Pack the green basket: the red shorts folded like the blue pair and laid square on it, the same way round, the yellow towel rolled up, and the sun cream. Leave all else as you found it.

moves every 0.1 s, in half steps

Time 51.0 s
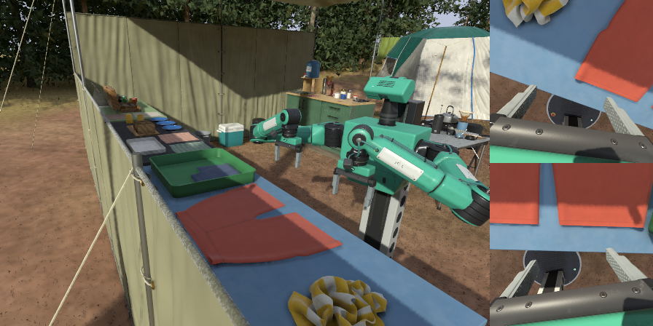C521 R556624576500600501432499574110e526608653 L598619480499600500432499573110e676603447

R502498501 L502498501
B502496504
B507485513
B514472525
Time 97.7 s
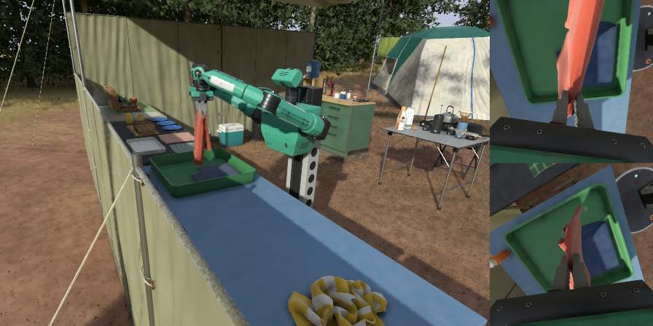C521 R438585689500600501597500525007e444557777 L450585642500600499597500525011e535560618

R503496499
hold
hold
hold
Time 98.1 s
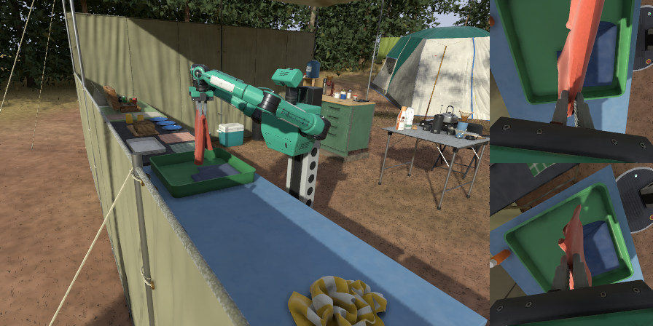C521 R437585689500600501597499525007e444557777 L450585642500600499597500525011e535560618

hold
hold
hold
hold
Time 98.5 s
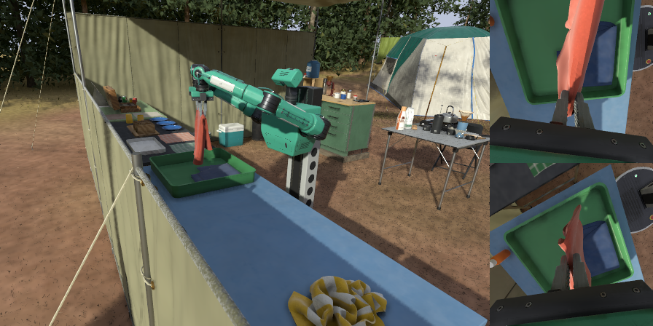C521 R437585689500600501597499525007e444557777 L450585642500600499597500525011e535560618

hold
hold
hold
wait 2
R504496498 L504498498
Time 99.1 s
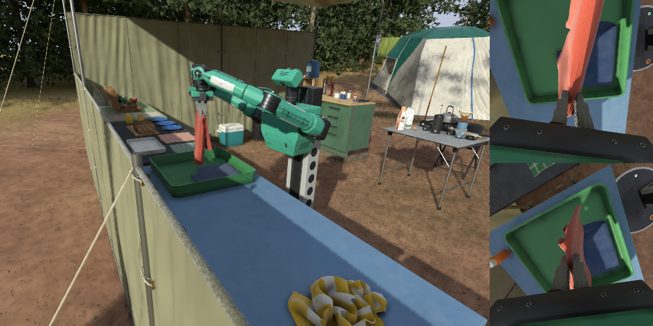C521 R437585689500600501597499525007e444557777 L450585642500600499597500525011e535560618

R500496486500498500500 L506498487500498500500
R497498472500494500500 L508498474500494500500
R491498456501490503500 L508498460500490500500
R489498445501488503500 L506498451499488502500
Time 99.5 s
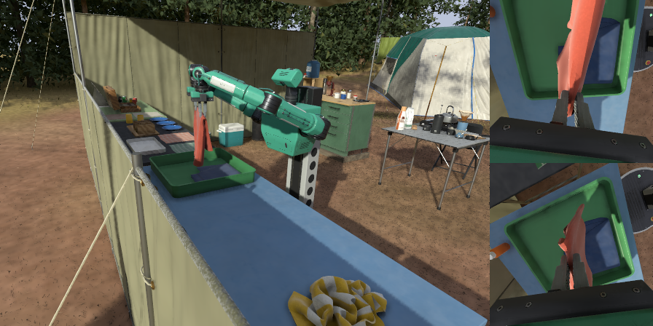C521 R435585681500600501595500531007e444556771 L451585635501600499595500531011e536560616

R487498441500488500500 L506498448499488502500
R484498441499488502500 L503498449499488502500
R483498443498488503500 L500498450499488502500
R482500445498488503500 L498498448499488502500
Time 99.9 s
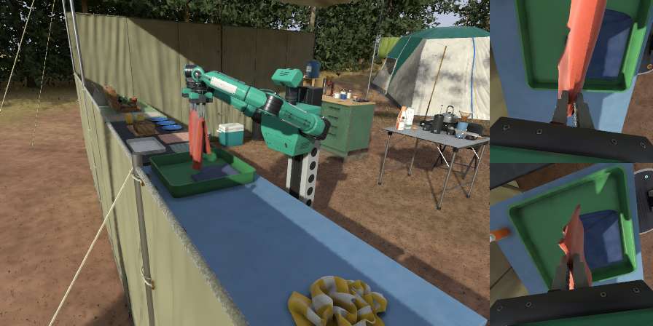C521 R431585668499600500592501539007e444556758 L450585624500600499592501539011e538561613

R479500445499488502500e507498440 L497500450499488502500
R477500444498488503500 L495500451498490503500
R475500444498490503500 L489500452498492503500
R471500447498492503500 L483500453498492503500
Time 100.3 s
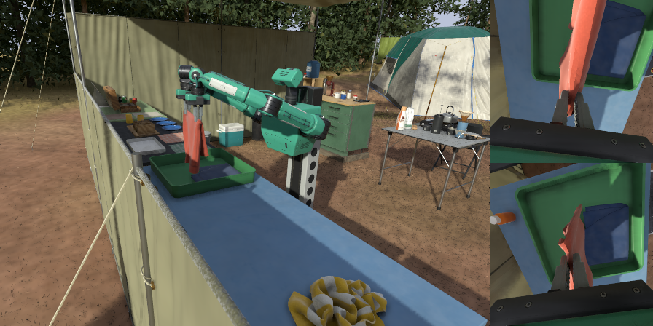C521 R425586656498600499588502547007e446556746 L447586613498600499589502546011e537562614

R466502451497494505500 L476502457497494505500
R462506456496496507500 L471506461497496505500
R462518463496500507500 L471518468496498507500
R465532469494500508500 L470532473494500508500
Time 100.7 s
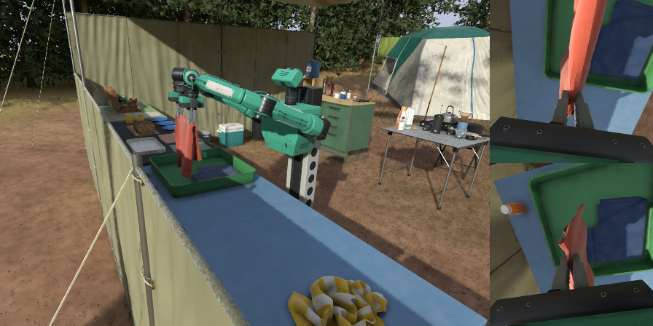C521 R416589647494600496587507548007e447558735 L440589605494600496587507548011e531564622

R468540476496500509500 L471542476494500508500
R471544483496500509500 L473544482494500508500
R478536490494500508500 L482536491494500508500
R487522494 L490526493
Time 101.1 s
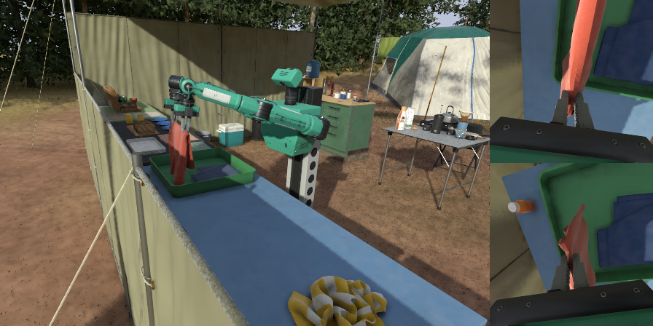C521 R410598643489599493587513548007e445562733 L433598601489599493587513548011e527570624

R497508498498500503500 L499510497
R502500501
hold
hold
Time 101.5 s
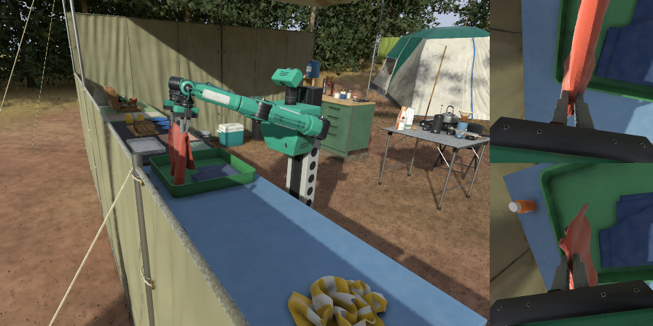C521 R409599643488599493587514548007e445563734 L432599601488599493587513548011e526570626

L509500501
hold
hold
L508498503499500502500
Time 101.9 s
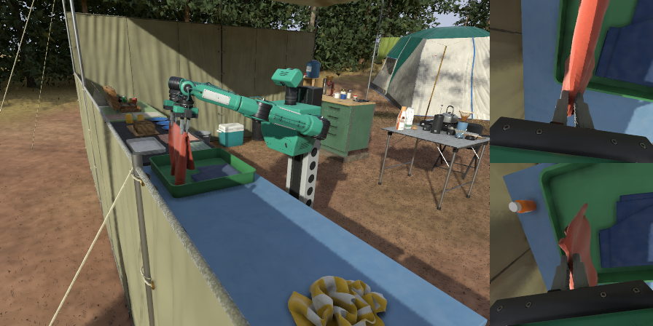C521 R409599643488599493587514548007e445563734 L432599601488599493587514548011e526571625

hold
hold
hold
hold
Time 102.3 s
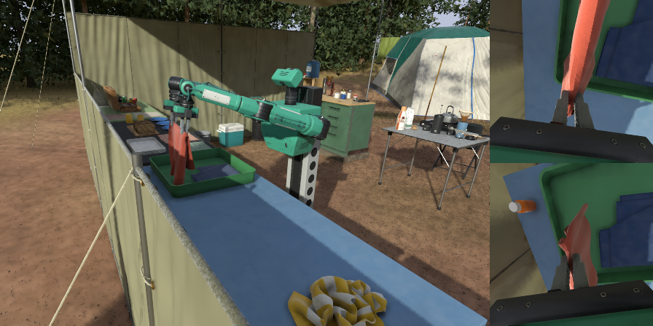C521 R409599643488599493587514548007e445563734 L432599601488599493587514548011e527570624

hold
hold
hold
hold
hold
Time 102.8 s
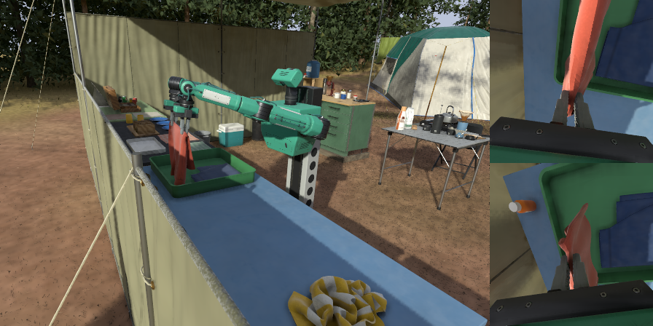C521 R409599643488599493587514548007e445563734 L432599601488599493587514548011e527570624

hold
hold
hold
hold
hold
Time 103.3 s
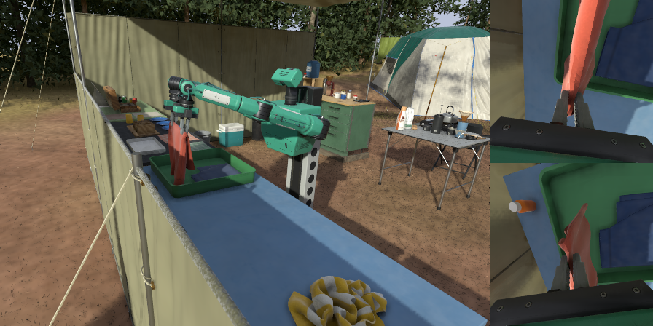C521 R409599643488599493587514548007e445563734 L432599601488599493587514548011e527570624

hold
hold
hold
R508510503 L512512503
R513524506499500502500 L517526507499500502500e526508447
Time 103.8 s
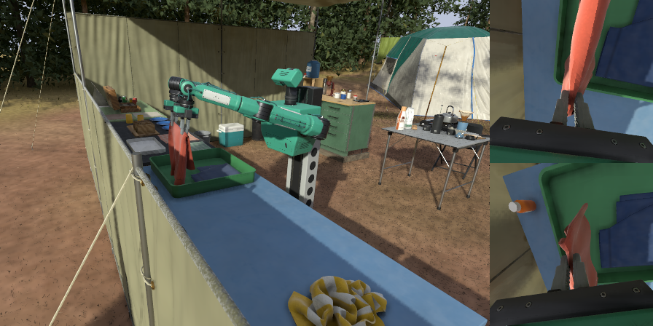C521 R410600644488599493587514548007e445563734 L433600601488599492587514548011e528571621

R519538511 L522540510e538510436
R525544517498500503500 L529546514498502503500e540516433
R527546521e487512530 L533548519498502503500
R532546521498500503500 L536548522499500504500
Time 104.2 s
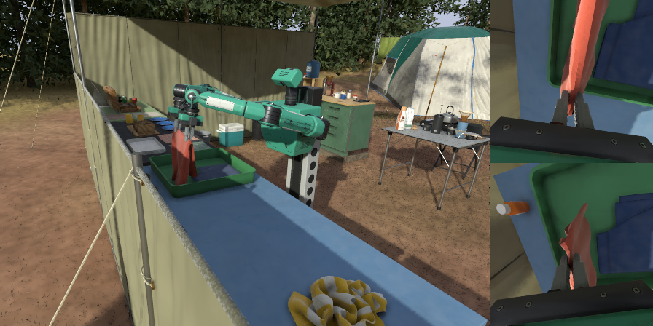C521 R414610646486599492586516548007e442566742 L438610604486599491587517547011e538573606

R538540523498500503500 L539544524499500504500
R539538524498500503500 L542540523498500503500
R543534526498500503500 L545536526498500503500
R546530528498500503500 L544532527498500503500
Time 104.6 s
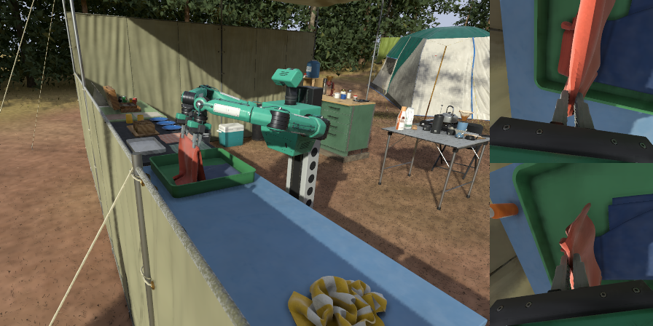C521 R422619651483598490586520547007e439568750 L446619609482598489586521547011e547577595

R546528528498500506500 L547530527498500503500e533510469
R548528529498500506500 L549528528497500505500e533506472
R549526528497500505500 L549528528497500505500e532508473
R546526528497500505500 L546526528497500505500e531510475
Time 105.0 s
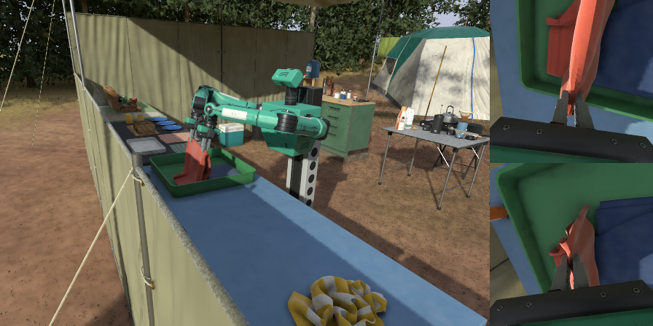C521 R432626657479597488585524547007e438569757 L456626615479597487585525547011e555578588

R546526528497500505500 L546526528497500505500e526508479
R546528528497500505500 L547528527497500505500e529510478
R546528528496500507500 L547530527497500505500e524510482
R546528528496500507500 L546530528497500505500
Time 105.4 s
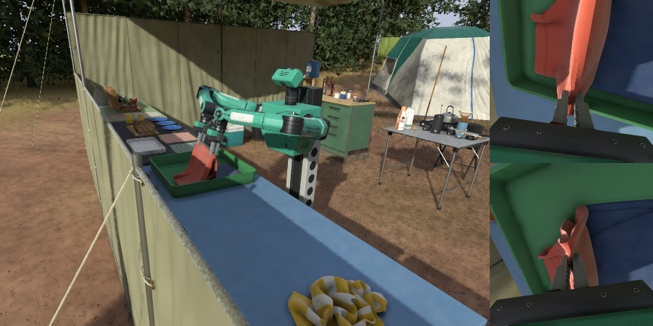C521 R442632663475595484584530546007e438570762 L466633621474595484584530546011e561579583

R546528528498500506500 L546528528497500505500
R546530528498500506500 L547530527496500507500
R546532528497500505500 L545532526496500507500
R544530527497500505500e498504506 L544532527497502505500
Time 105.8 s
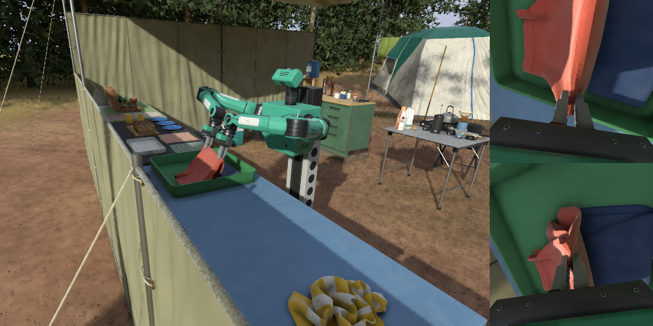C521 R452639669470594482582535545007e437572765 L476640627470593481582535545011e566582580

R544530527497500505500 L544530527497500505500
R546532528497500505500 L545532526497500505500
R544534527497500505500 L543534526497500505500
R543534526497500508500 L543536526497500505500e506512494
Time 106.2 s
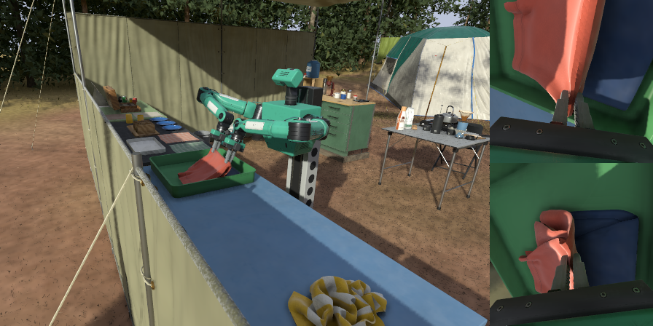C521 R461647675467592479581539544007e437574765 L485647633466592479581540544011e568585578

R543534526497500508500 L543534526497500505500e506508494
R543534526497500505500 L543534526496500507500
R543536526497500505500 L543536526496500507500
R540536527497500505500e497518476 L541534525497500505500
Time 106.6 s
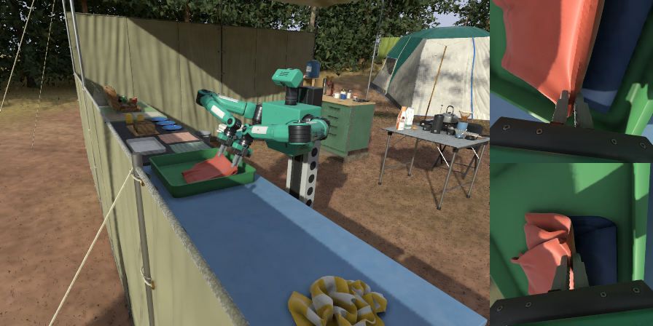C521 R470655680462590477579544543007e436578762 L494655638461589477578545543011e569588577

R532528521497500505500e498512477 L533528519498500503500
R523518513 L523518513
R514508507 L513508506
hold
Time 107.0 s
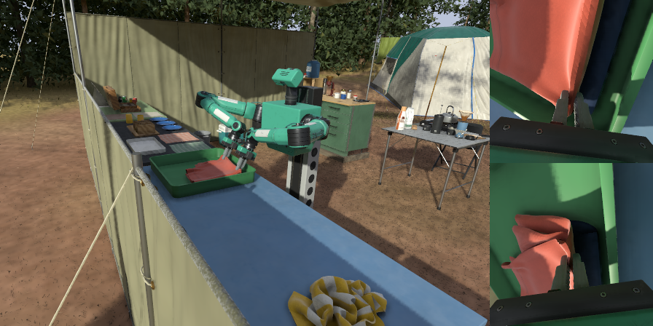C521 R475659683460589476578546542007e435580758 L499660641460588476578547542011e568590577

L503500502
hold
hold
L502498501499500502500
R501500503
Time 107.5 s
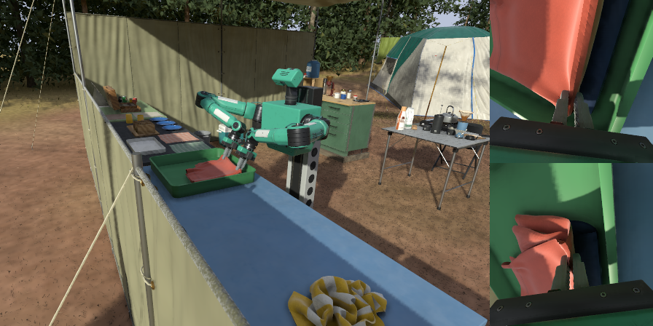C521 R475659683461589476578546542007e435580758 L499660641460588476577547542011e568591577

L503498499
hold
hold
hold
R506500499501500503500 L506498499
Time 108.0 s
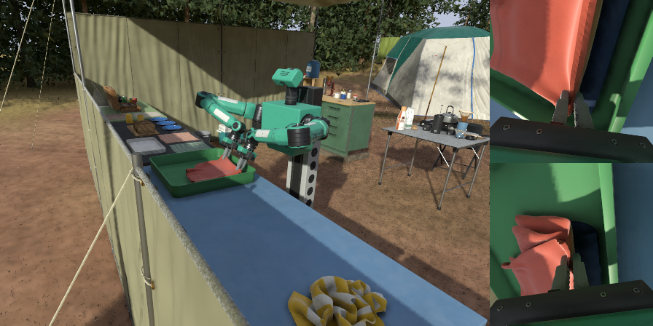C521 R475660683461589476578546542007e435580759 L499660641459588476577547542011e568591577

R511500498 L509500497
R515500496 L512502493
R518500495 L514502493
R515502496 L513500494498500499500
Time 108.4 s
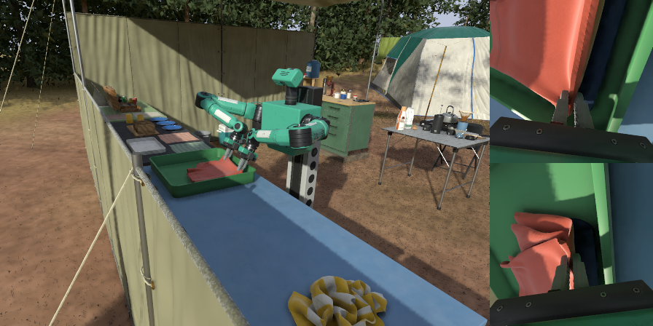C521 R477660682460588476577547542007e435580754 L501660640459588476577547542011e570591576

R511502498 L509498497
R506500499 L506498499
hold
hold
R502498501499500502505 L503498499501500498507
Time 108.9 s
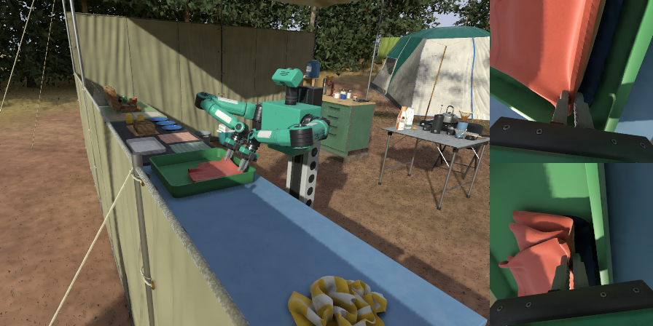C521 R478661682460588476577547543007e435580752 L502661639460588475577547542011e571591576

R502498501500500500508 L503498499501500498515
R502498501500500500500 L503498499500500500506
R500498500500500500507
R500498500 L500498500500500500509
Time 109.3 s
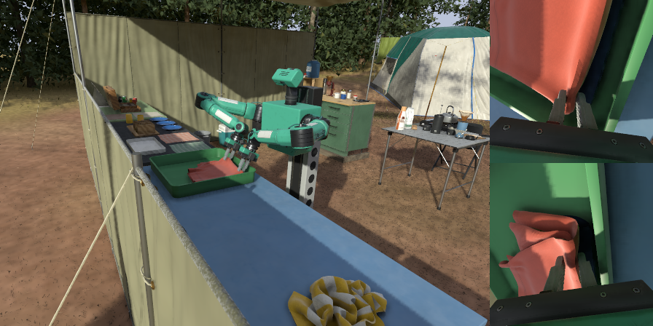C521 R478660682460588476577547543022e435580752 L502660639460588476578547542017e571591576

R503492499500500500505 L502492501500500500511
R514468507501500498500 L513468509501500498500
R523442516503500495503 L523442516503500495500
R522438514508500488500e508458527 L522436514508500488500
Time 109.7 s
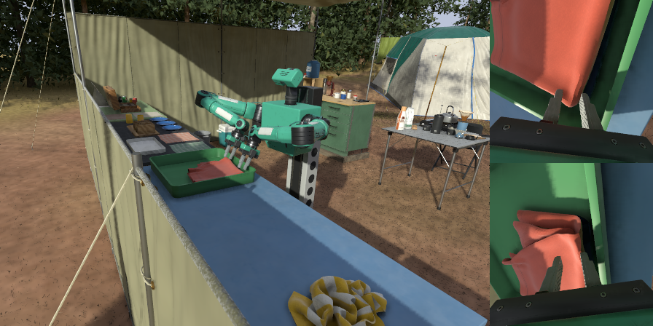C521 R480654683461589477578545543030e436576754 L504654640462589477579545543028e573587576

R513444509511500481503e510462536 L515444510513500480504
R502450501513502477500e506480535 L503450502514500478500
R493452496514500478504e503486531 L493452496514500478503
R485456490512500482500 L483458489512500482500
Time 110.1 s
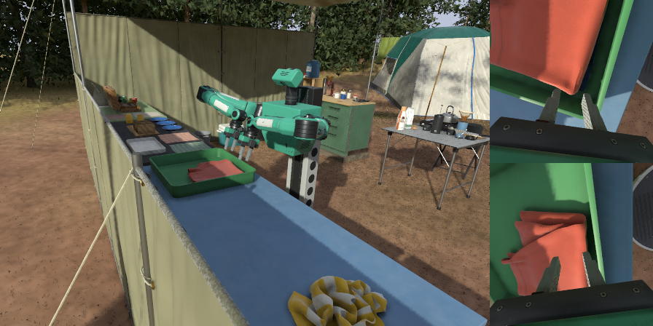C521 R481643684475596485584529546037e438570761 L505643641476596486584528546035e575581576

R477464484508500484500 L475464483510500485503
R468470479507500486500 L467470481509500487500
R464476478507500490503 L466476479507500490500
R471484483504500493500 L473484482503500492500e488490507
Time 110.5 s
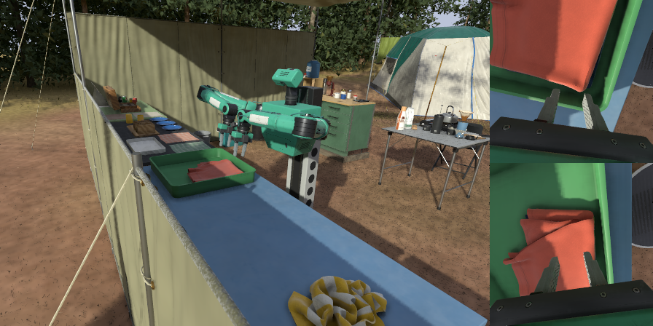C521 R474636680486599491586516547040e438570764 L498636637486599492587516547038e573580577

R482490488502500497500 L482488488501500496500e488492507
R492494494 L492494494501500498500
L498498499500498500505
hold
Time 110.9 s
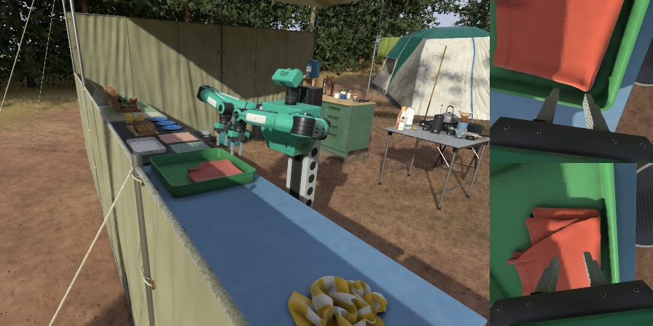C521 R472635678488599493587514548040e438570764 L495635635489599493587513548044e572578578

R503498502500500500500 L502498501500500500497
hold
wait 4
L502500501
hold
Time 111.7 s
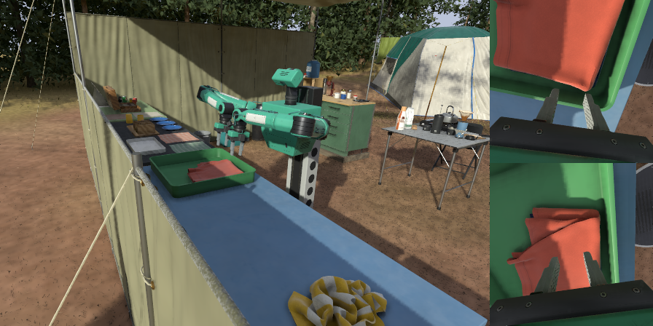C521 R472635678488599493587514548040e438570764 L495635635489599493587513548041e572579578

hold
hold
R491500482501498498496 L506492492501498498504
R475500462503498495488 L509486482505494496500
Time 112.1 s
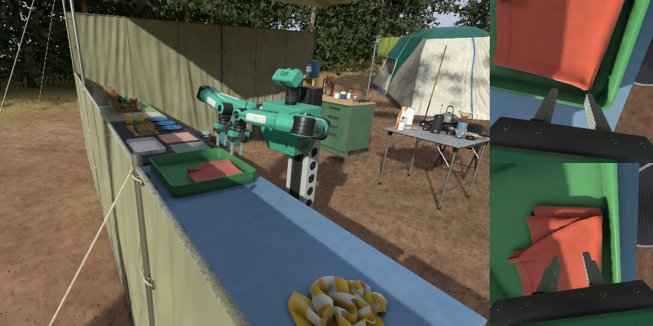C521 R470635675489599493586513548028e438571763 L496634634490599494586512549045e572579578

R464504442506498492500 L514480468506488494500
R456508429506498492494e500512442 L517478461506486492503
R451514426506496492500e502514436 L519476457506484492500
R451518426506496492495e502520436 L521476458506482494500
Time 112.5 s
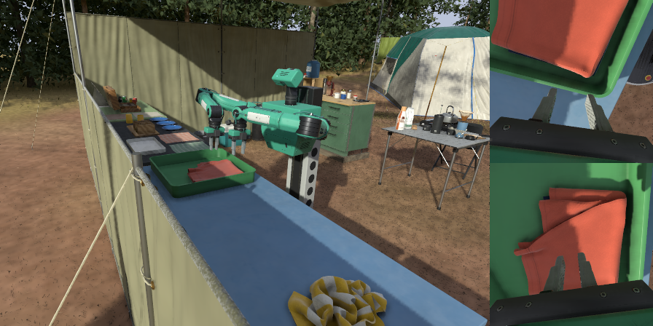C521 R460638660496600498586504551017e437573752 L499630625496600498581505559048e578578575

R451524429504498493500e503526435 L521476458506480494500
R451528429503498495500e506528434 L521478458503480495500
R450532431e508530433 L519480457501478496500
R451538433e510534435 L521482458499478497506
